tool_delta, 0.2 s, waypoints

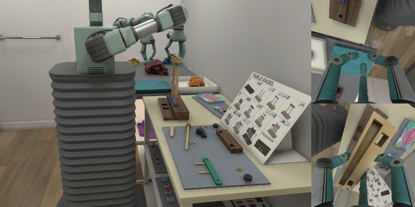R 127 251 1519, -1 100 -6, 100 2 8, 54, tips 0 -41 147, 28 17 145, -27 17 145. L -49 290 1725, 0 100 0, -58 0 -81, 24, tips 0 20 147, 18 -10 147, -18 -10 146. Base. Camera 571, 1 33 94, 100 -2 0

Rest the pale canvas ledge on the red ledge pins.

R501495524501499500485t500516496i499489498m501489498 L500500500500500500500t500500500i500501500m500500500 B500500500
